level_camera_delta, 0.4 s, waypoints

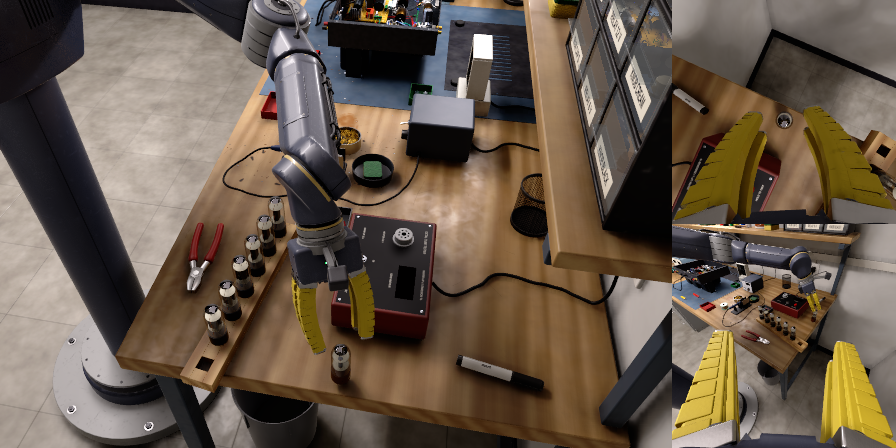R -483 453 418, 85 36 38, 37 11 -92, 110. L 4 688 443, 15 88 -44, -94 0 -33, 51. Camera 1609, 0 72 70, 100 0 0

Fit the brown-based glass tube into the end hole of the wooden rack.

R500500500 L504534494500500500499
